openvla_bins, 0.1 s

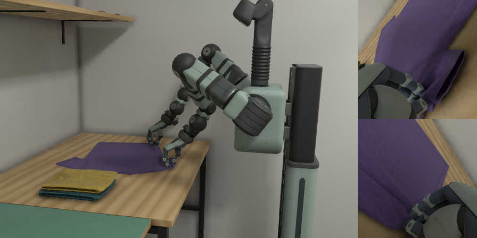R -113 118 1829, -4 98 21, -100 -4 1, 1, tips 14 36 102, 16 48 105, 4 50 104, -10 46 102. L -28 180 1535, -3 98 20, 100 5 -7, 0, tips 14 -40 100, 18 -50 105, 4 -47 104, -10 -45 102. Base. Camera 497, 2 -98 -20

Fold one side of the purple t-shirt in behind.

128 128 128 128 128 128 0 128 128 128 128 128 128 128 128 128 128 128 128 128 128 128 128 128 128 0 128 128 128 128 128 128 128 128 128 128 128 128 128 128 128
